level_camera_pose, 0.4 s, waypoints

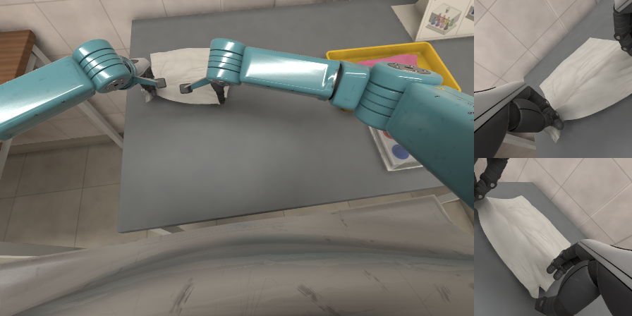R -47 499 425, 1 100 0, -14 0 99, 42, tips 14 18 124, 22 76 126, 4 75 125. L -230 491 410, 0 100 0, 14 0 -99, 0, tips 11 -62 119, 20 -46 121, 4 -73 124. Base. Head -9 66. Camera 546, 0 91 41, 100 0 0
R488625356501600500486500599042t500500500i500500500m500500500 L442623353500600500514500401000t500500500i500500500m500500500 B500500500 E500500

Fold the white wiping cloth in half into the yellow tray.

R488625356500600500487500599044t501499500i499500499m500501500 Lt507487493i499507497m501506498
